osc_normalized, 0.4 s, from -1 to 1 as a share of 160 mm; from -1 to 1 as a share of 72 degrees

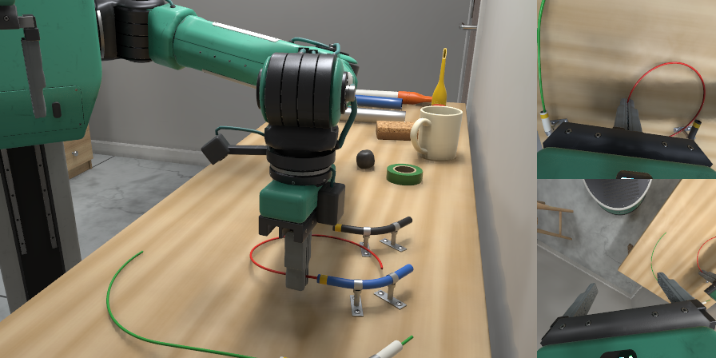R 577 -28 1042, 0 0 -100, 0 100 0, 110. L 694 263 847, 0 -1 -100, -66 75 0, 0. Camera 1121 17 1153, -84 41 -36, 44 90 0

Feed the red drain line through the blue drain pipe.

[0.000, 0.000, 0.000, 0.000, 0.000, 0.000, -1.00, 0.008, 0.006, -0.001, 0.006, 0.001, -0.001, 0.59]
